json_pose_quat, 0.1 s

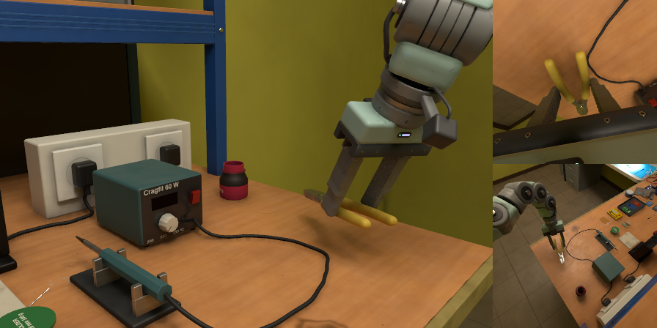R 490 -160 69, -12 -42 -90, 92 -40 7, 53. Base. Camera 982 120 269, -70 -67 -26, -69 72 0
{"arm": {"position": [0.490, -0.160, 0.069], "rotation": [0.151, 0.819, 0.528, -0.169], "gripper": 0.053}, "base": [0.000, 0.000, 0.000]}

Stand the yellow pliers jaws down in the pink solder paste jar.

{"arm": {"position": [0.495, -0.177, 0.095], "rotation": [0.138, 0.862, 0.472, -0.122], "gripper": 0.043}}
